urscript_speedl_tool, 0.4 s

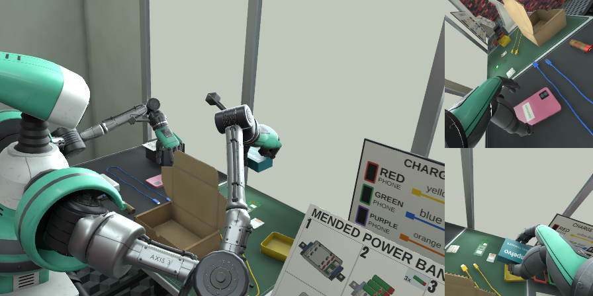R 106 449 973, -4 92 40, 80 -21 56, 45, tips 15 15 124, 24 75 126, 7 75 125, -10 43 56, -22 42 51. L -168 690 1390, 1 100 -1, -71 2 71, 86, tips 15 3 124, 23 -97 126, 6 -97 125, -10 -40 66, -21 -39 60. Base. Camera 751, 2 40 92, 100 -5 0

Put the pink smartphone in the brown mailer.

speedl(in_tool([0.000, 0.000, 0.000, 0.00, 0.00, 0.00]), a=5) # right
rq_move(174) # right
set_thumb([0.000, 0.000, 0.000]) # right
set_index([0.000, 0.000, 0.000]) # right
set_middle([0.000, 0.000, 0.000]) # right
set_ring([0.000, 0.000, 0.000]) # right
set_little([0.000, 0.000, 0.000]) # right
speedl(in_tool([0.011, 0.007, 0.083, 0.00, 0.00, 0.00]), a=5) # left
rq_move(28) # left
set_thumb([0.000, 0.000, 0.000]) # left
set_index([0.000, 0.000, 0.000]) # left
set_middle([0.000, 0.000, 0.000]) # left
set_ring([0.000, 0.000, 0.000]) # left
set_little([0.000, 0.000, 0.000]) # left
set_base([0.000, 0.000, 0.000])
